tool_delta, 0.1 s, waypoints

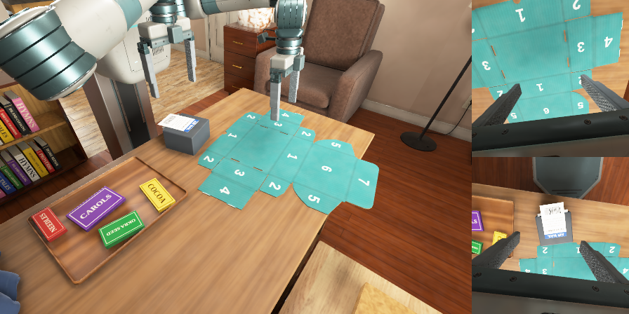R -172 305 668, 0 100 0, 62 0 78, 128. L 161 380 684, 8 100 -6, 53 1 85, 128. Base. Camera 522, 1 66 76, 100 -2 0

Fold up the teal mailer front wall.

R500499500499501500500 L504504500499503496500 B499500500
